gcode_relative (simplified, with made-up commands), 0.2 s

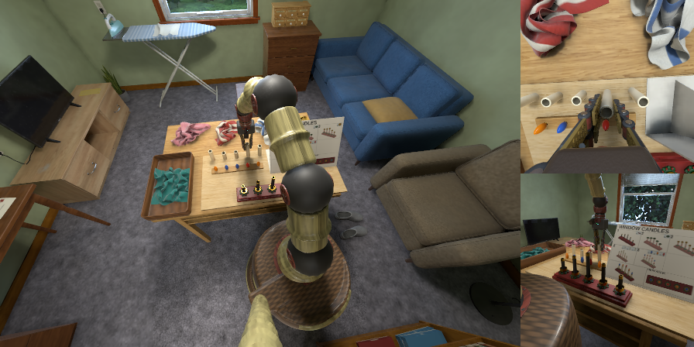R 685 -82 118, 0 1 -100, -34 -94 -1, 23. Camera 42 160 925, 46 -24 -86, -45 -89 0

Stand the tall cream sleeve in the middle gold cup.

G91 G1 X-1.2 Y-0.8 Z22.5 A0.0 B0.0 C0.0 S13.0
